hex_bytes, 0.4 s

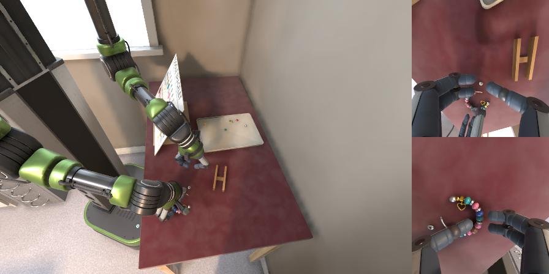R -101 710 247, -1 100 -2, -64 -2 -77, 23, tips 0 -20 129, 12 20 130, -12 19 130. L -37 646 387, 0 100 0, 93 0 -36, 16, tips 0 18 130, 12 -16 130, -12 -16 130. Base. Camera 732, 2 77 64, 100 -2 0

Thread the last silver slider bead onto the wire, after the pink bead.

80A7F28AB7DB7F77FFD1C800800800800800800800800800800800800800800800DFB800800800800800800800800800800800800
